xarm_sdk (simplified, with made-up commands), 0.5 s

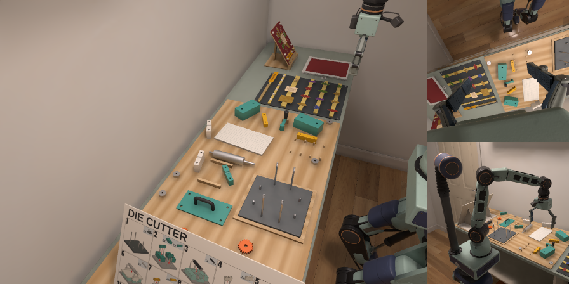R 342 -266 1151, 0 0 -100, 0 100 0, 138. Base. Camera 324 816 1657, 37 -66 -65, -89 -46 -4
arm.set_servo_cartesian([341.6, -265.6, 1151.4, 180.0, 0.0, 180.0])
arm.set_gripper_position(850)
base.move(0.0, 0.0, 0.0)

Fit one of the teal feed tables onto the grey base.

arm.set_servo_cartesian([341.4, -265.4, 1151.5, 180.0, 0.0, 180.0])
base.move(9.7, -36.2, 1.5)
